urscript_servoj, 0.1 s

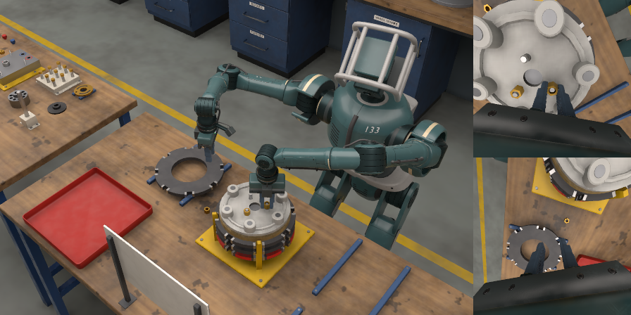R joints 102 71 -85 102 -83 105 93, 420 -379 232, 0 0 -100, 87 49 0, 29. L joints 116 -10 -113 71 -56 75 108, 441 -110 184, 0 0 -100, -61 79 0, 18. Torso joints 358. Base. Camera 1380 627 1490, -54 -50 -68, -65 76 -3
servoj([1.7846, 1.2443, -1.4883, 1.7889, -1.4399, 1.8367, 1.6195]) # right
rq_move(187) # right
servoj([2.0254, -0.1665, -1.9805, 1.2349, -0.9717, 1.3114, 1.8862]) # left
rq_move(213) # left
set_torso([0.358])
set_base([0.000, 0.000, 0.0000])

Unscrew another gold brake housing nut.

servoj([2.0756, -0.1872, -2.0395, 1.2407, -0.9027, 1.2711, 2.3433]) # left
rq_move(187) # left
set_base([0.000, 0.000, -0.0002])
